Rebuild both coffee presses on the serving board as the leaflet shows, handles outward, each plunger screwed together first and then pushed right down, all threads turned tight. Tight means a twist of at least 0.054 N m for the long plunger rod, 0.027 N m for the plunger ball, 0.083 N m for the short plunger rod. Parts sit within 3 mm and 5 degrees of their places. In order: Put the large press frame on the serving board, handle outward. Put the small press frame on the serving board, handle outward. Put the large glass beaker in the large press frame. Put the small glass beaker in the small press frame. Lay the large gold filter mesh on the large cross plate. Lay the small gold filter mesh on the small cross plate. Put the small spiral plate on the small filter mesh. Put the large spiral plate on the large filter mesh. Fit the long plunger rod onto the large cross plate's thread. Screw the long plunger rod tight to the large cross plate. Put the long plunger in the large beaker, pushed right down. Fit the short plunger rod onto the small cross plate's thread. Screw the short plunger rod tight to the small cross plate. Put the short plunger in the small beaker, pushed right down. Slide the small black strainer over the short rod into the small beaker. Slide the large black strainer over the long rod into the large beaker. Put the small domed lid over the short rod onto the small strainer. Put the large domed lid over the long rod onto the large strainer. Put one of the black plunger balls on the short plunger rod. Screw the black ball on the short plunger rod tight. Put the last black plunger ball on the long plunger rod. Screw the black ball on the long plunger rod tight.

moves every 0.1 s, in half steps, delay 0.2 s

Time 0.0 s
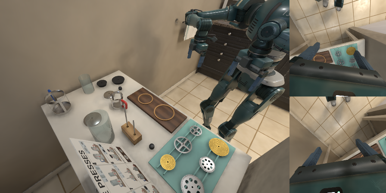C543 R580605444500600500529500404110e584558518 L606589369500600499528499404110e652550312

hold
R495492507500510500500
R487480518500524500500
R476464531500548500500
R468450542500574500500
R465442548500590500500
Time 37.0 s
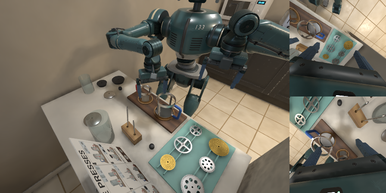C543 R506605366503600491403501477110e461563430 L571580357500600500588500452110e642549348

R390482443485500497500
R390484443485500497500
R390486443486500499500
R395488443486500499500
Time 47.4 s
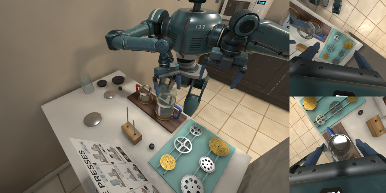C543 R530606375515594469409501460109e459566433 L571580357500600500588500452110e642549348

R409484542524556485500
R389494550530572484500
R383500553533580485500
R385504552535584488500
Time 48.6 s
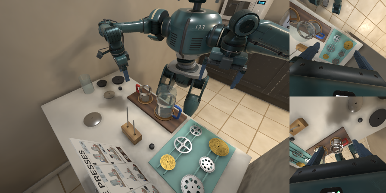C543 R471601403512599509466495594092e442561467 L571580357500600500588500452110e642549348

R404510544531584520500e499466519
R404512544531584524500e500466513
R402512545531582529500e503464505
R400514546530582531500e504470498
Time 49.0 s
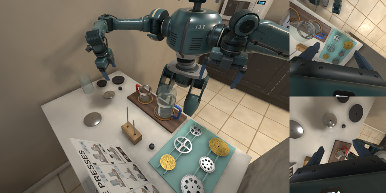C543 R450604413511596526530472591092e441555473 L571580357500600500588500452110e642549348

R396516546530580536500e506474490
R392518548530578539500e506484481
R387520551529576541500e504504473
R387524551527572542500e504518464
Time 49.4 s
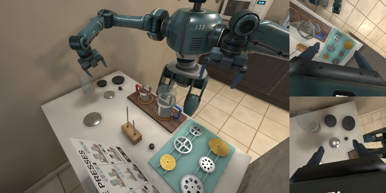C543 R428607423509590542582470549092e442549473 L571580357500600500588500452110e642549348

R396532546523560540500
R413534537520546533500
R449528523511528521500
R477520508506512511500
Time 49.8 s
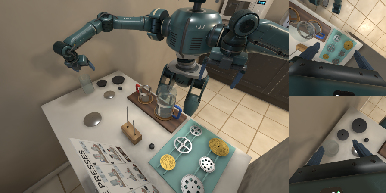C543 R405612433508584554600492499092e443551466 L571580357500600500588500452110e642549348

R494510501503502505500
R499504498501500502500
hold
hold
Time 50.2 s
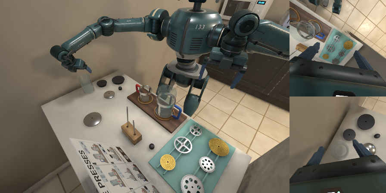C543 R400615435506582557599500489092e444555460 L571580357500600500588500452110e642549348

hold
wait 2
R500518500
R498538501
R497556499
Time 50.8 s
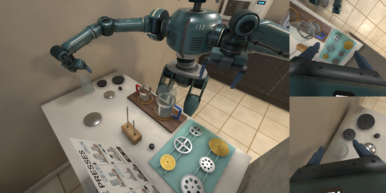C543 R400615435507582557599500489092e444555460 L571580357500600500588500452110e642549348

R499560498
R502548499
R500530500
R500514500
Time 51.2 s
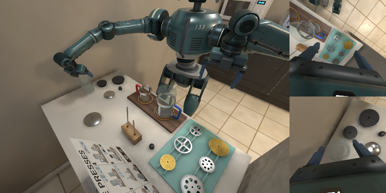C543 R400626435507582557599500489092e444561458 L571580357500600500588500452110e642549348

hold
R500500500
hold
R500500500500500500476
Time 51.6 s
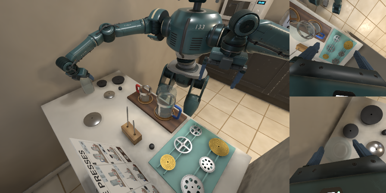C543 R400630435507582557599500489092e445563457 L571580357500600500588500452110e642549348

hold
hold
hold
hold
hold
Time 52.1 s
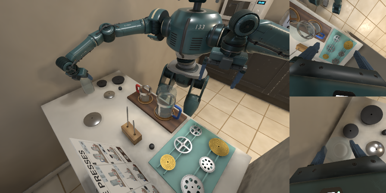C543 R400630435507582557599500489074e445563457 L571580357500600500588500452110e642549348

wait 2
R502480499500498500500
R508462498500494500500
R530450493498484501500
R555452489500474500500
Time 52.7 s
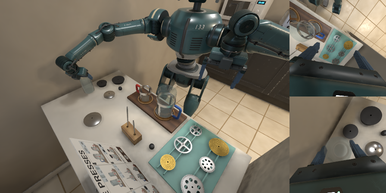C543 R400627435506582557600500490074e445562458 L571580357500600500588500452110e642549348

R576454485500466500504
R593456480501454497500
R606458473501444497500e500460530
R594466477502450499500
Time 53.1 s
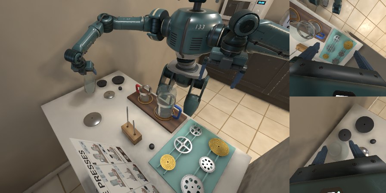C543 R413617432493582557599500511068e442553468 L571580357500600500588500452110e642549348

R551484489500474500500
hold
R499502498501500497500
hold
